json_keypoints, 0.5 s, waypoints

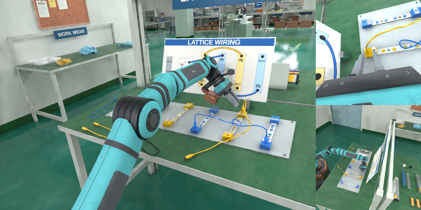R 1022 -358 67, -11 -65 -75, -99 17 0, 26. Camera -28 -393 503, 85 36 -39, 35 -93 -9
{"arm": {"points": [1035.9, -279.8, 156.8, 1044.9, -362.3, 67.1, 999.4, -354.4, 67.2]}}

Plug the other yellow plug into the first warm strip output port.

{"arm": {"points": [984.5, -267.1, 239.1, 983.1, -339.5, 140.4, 937.1, -322.3, 140.6]}}
